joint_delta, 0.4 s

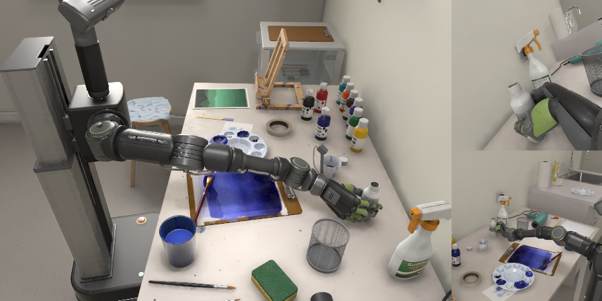R joints 98 30 41 37 38 34 -1, 764 -417 805, 94 -2 -34, 1 -100 6, 38, tips 17 23 113, 25 79 114, 6 75 114, -11 74 111, -28 74 99. Torso joints 547. Camera 260 -998 1488, 14 78 -61, 98 -18 0

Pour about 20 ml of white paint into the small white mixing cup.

R524510502525511509484484t501517496i499493500m500494499r500497500l500499500
